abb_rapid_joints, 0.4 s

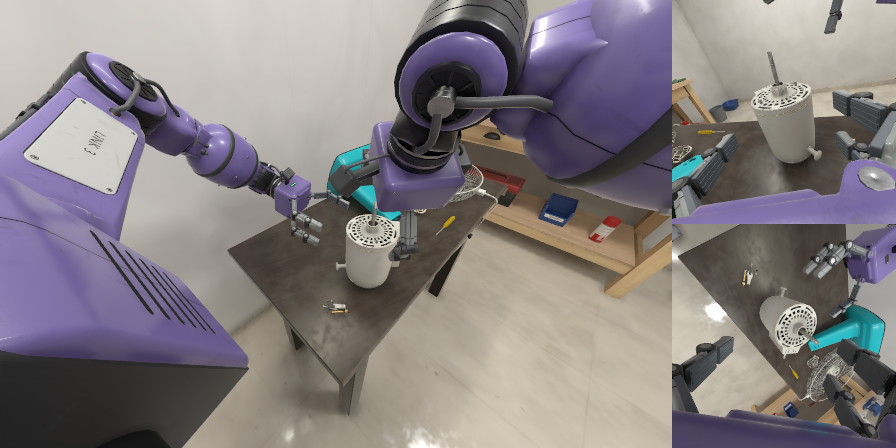R joints 135 34 -68 114 -99 84 -29, 469 214 272, 34 32 -89, 56 68 46, 128. L joints -44 117 27 79 28 82 -137, 509 380 151, 25 -95 -21, -97 -25 -1, 128. Torso joints 314. Camera 194 60 501, 55 55 -63, 71 -70 0
T_ROB_R: MoveAbsJ [134.6,34.2,-67.5,113.7,-99.4,84.5,-28.6], vmax, fine, tool0;
T_ROB_R: g_MoveTo 128.0;
T_ROB_L: MoveAbsJ [-44.3,117.2,27.1,79.4,28.2,81.6,-136.7], vmax, fine, tool0;
T_ROB_L: g_MoveTo 128.0;
Set_torso [314.4];

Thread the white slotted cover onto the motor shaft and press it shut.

T_ROB_R: MoveAbsJ [134.0,35.9,-67.1,117.5,-101.3,83.9,-26.6], vmax, fine, tool0;
T_ROB_L: MoveAbsJ [-44.3,117.1,27.1,79.4,28.2,81.5,-136.6], vmax, fine, tool0;
